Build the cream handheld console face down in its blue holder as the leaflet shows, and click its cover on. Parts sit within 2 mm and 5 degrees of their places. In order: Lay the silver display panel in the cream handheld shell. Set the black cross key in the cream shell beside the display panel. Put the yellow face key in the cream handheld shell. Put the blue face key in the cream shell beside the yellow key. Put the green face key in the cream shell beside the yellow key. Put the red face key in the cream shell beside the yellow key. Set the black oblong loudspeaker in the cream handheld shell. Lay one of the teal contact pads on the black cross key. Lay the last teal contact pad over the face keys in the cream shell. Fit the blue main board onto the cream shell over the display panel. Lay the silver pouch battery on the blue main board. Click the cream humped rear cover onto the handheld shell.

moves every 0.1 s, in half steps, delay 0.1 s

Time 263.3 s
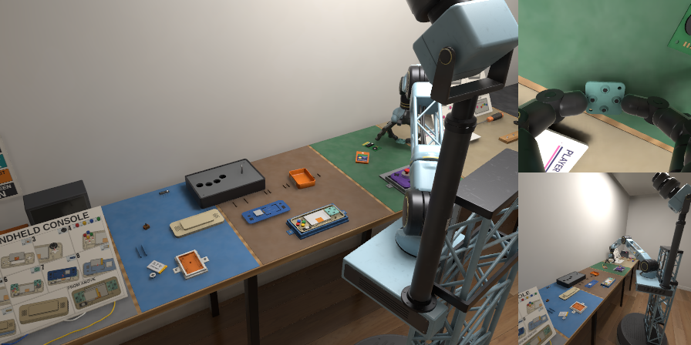C533 R662770728500600501417500556035t500470658i530605672m500528660r470603672e639656624

hold
hold
hold
R485474484501498498500
R471450468505496498500
R462440459514492498500
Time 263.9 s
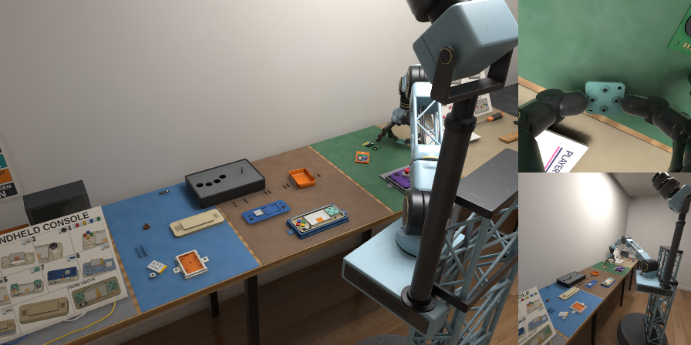C533 R660768726501600501417500556035t500470658i530601674m500528660r470600674e637649621

R465454457521492497500
R466462459527492495500
R462462455528492493500
R450466443527490495500
R442472432527488495500
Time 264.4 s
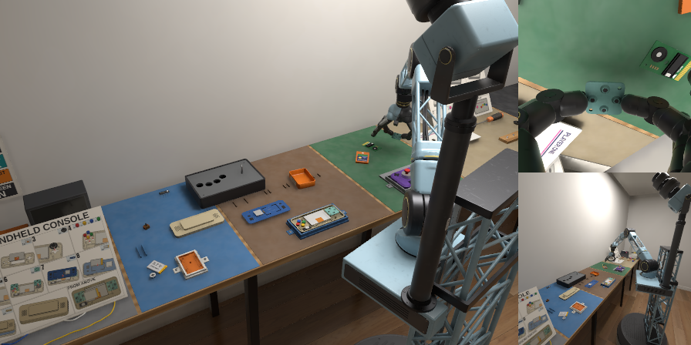C533 R650756715504597523413492549035t500470658i530601674m500528660r470600674e631624602

R431478422525486494500
R420486413516484494500
R412496407506482496500
R413500405496480498500
R413500405492478498500
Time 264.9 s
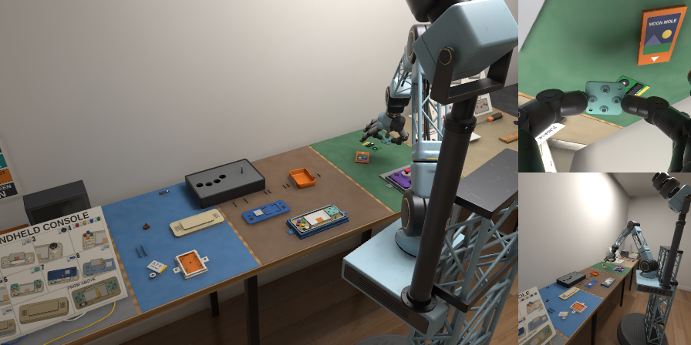C533 R633752696504592538407489536035t500470658i530601674m500528660r470600674e624609586

R413500405490478497500
R413498405490478497500
R412498407489478499500
R412498407489476499500
R412500407489476499500
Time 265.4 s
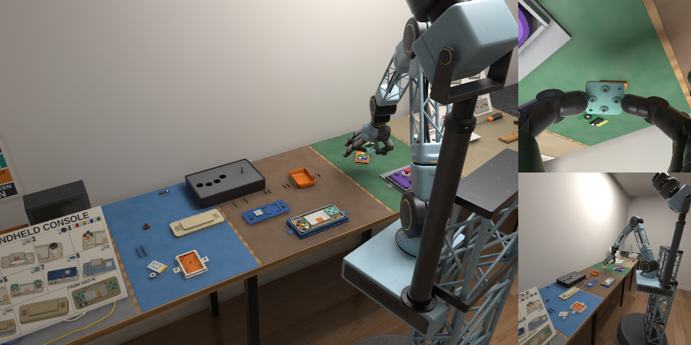C533 R609752668498595532401493516035t500470658i530601674m500528660r470600674e616599570

R410500406492476498500
R413500405492476498500
R412500407492476498500
R412498407491478500500
R412500407489478499500
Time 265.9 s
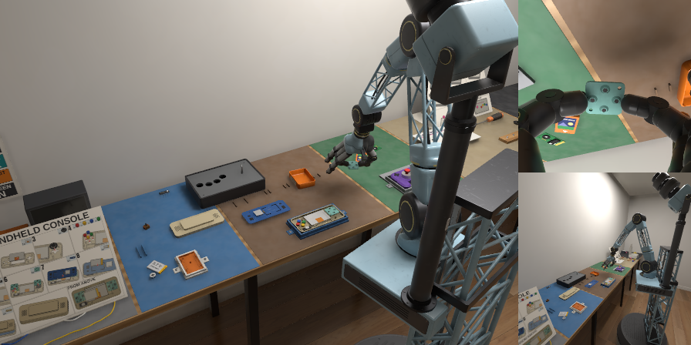C533 R588752645495596526400495496035t500470658i530601674m500528660r470600674e612595559

R412500407486476498500
R412500407482476496500
R411498408480478495500
R409498407480480495500
R409500407483480494500
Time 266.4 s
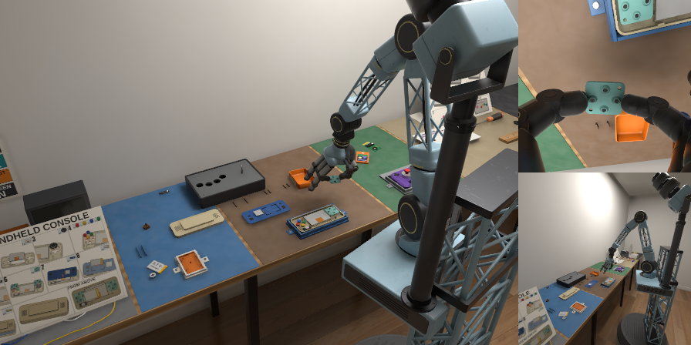C533 R566752620494599514403497476035t500470658i530601674m500528660r470600674e606592551

R409502407487480496500
R410506406490482497500
R414520407492484498500
R419544414493484497500
R432562430493486497500
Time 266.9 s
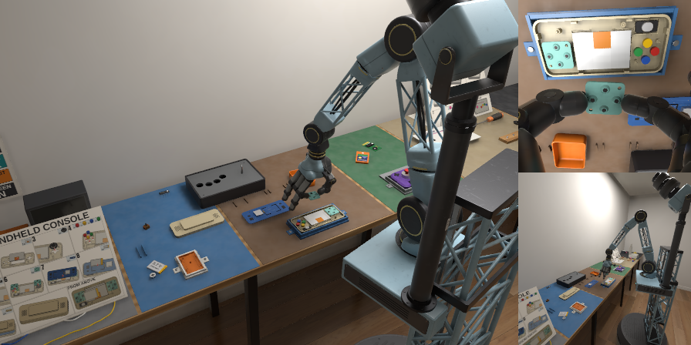C533 R543754595497600503408499460035t500470658i530601674m500528660r470600674e598593548

R453570451495490497500
R474556472496494500500
R490530489
hold
hold
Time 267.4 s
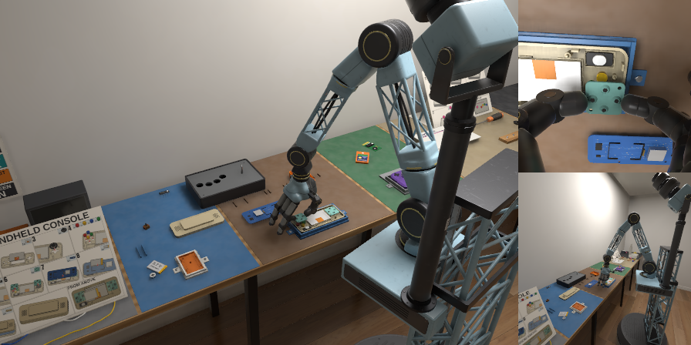C533 R532768583500600499412499453035t500470658i530601674m500528660r470600674e584599557

hold
R504508500502500501500
R510514498
R507516499
R504514502
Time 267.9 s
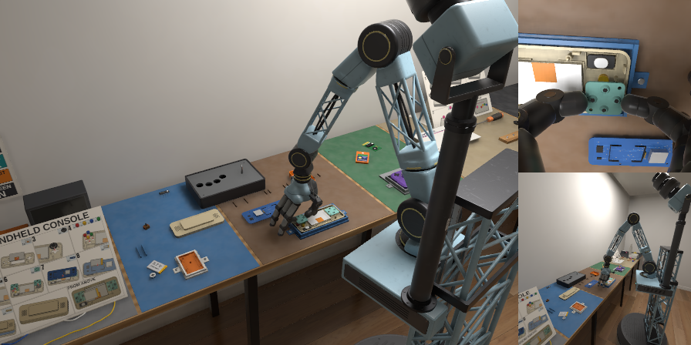C533 R533769583499600500412499453035t500470658i530601674m500528660r470600674e584599557

hold
hold
hold
R498502499
hold
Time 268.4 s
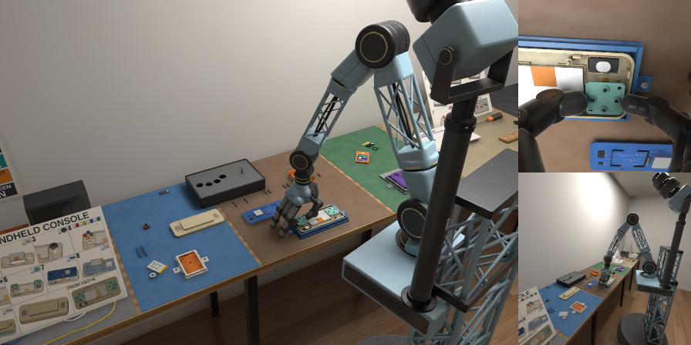C533 R534771583499600500412499453035t500470658i530601674m500528660r470600674e583600559

R500504500
R500504500
R501504498
R500504500
hold
